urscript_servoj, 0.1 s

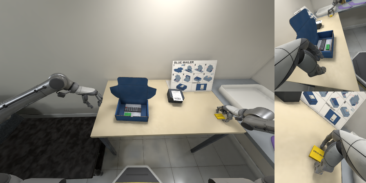R joints 21 89 -67 90 62 -4 32, 512 -662 12, 3 1 -100, 100 3 3, 35, tips 13 16 128, 16 86 130, 7 47 79, -11 44 71. L joints 28 72 -27 122 101 -65 -14, 495 273 179, -23 -12 -97, -46 89 0, 29, tips 15 -28 134, 25 -73 135, 7 -73 135, -11 -74 132. Torso joints 765. Base. Head 0 45. Camera 135 -1 666, 71 0 -71, 0 -100 0
servoj([0.3654, 1.5617, -1.1768, 1.5689, 1.0776, -0.0730, 0.5608]) # right
rq_move(170) # right
set_thumb([0.013, 0.016, 0.128]) # right
set_index([0.016, 0.086, 0.130]) # right
set_middle([0.007, 0.047, 0.079]) # right
set_ring([-0.011, 0.044, 0.071]) # right
servoj([0.4827, 1.2510, -0.4715, 2.1349, 1.7633, -1.1416, -0.2401]) # left
rq_move(184) # left
set_thumb([0.015, -0.028, 0.134]) # left
set_index([0.025, -0.073, 0.135]) # left
set_middle([0.007, -0.073, 0.135]) # left
set_ring([-0.011, -0.074, 0.132]) # left
set_torso([0.765])
set_base([0.000, 0.000, 0.0000])
set_head([-0.0003, 0.7848])

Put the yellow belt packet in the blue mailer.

servoj([0.3612, 1.5459, -1.1753, 1.5531, 1.0729, -0.0700, 0.5577]) # right
rq_move(177) # right
set_thumb([0.014, 0.019, 0.122]) # right
set_index([0.016, 0.083, 0.124]) # right
set_middle([0.007, 0.047, 0.081]) # right
set_ring([-0.011, 0.044, 0.072]) # right
servoj([0.4847, 1.2492, -0.4731, 2.1331, 1.7625, -1.1430, -0.2395]) # left
set_index([0.025, -0.072, 0.135]) # left
set_base([0.000, 0.000, -0.0001])
